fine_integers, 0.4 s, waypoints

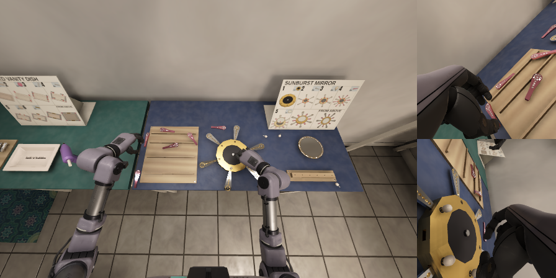R 444 -187 72, 58 -5 -81, 42 88 24, 11, tips 15 28 108, 22 64 109, 5 44 74, -11 40 66, -27 37 59. L 472 351 135, 14 -3 -99, -96 26 -14, 34, tips 15 -22 125, 23 -72 125, 5 -71 125, -11 -40 66, -27 -38 59. Base. Head 0 66. Camera 220 0 786, 41 0 -91, 0 -100 0
44397,-18665,7160,6444,24393,1347,1060,1544,2843,10830,2245,6420,10943,500,4387,7373,-1134,4034,6564,-2700,3739,5944,47163,35114,13460,-18526,24180,-1712,3447,1500,-2217,12465,2271,-7180,12548,500,-7149,12519,-1127,-3966,6576,-2707,-3768,5900,0,0,0,9,11501

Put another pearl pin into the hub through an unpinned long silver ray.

49126,-24896,6332,13416,25747,295,1048,1586,2886,10786,2258,6353,10900,500,4387,7383,-1154,4050,6556,-2723,3733,5952,47157,35086,13446,-18529,24190,-1711,3453,1510,-2167,12467,2305,-7182,12547,500,-7154,12515,-1135,-3965,6585,-2744,-3803,5844,-2,-1,0,5,11501
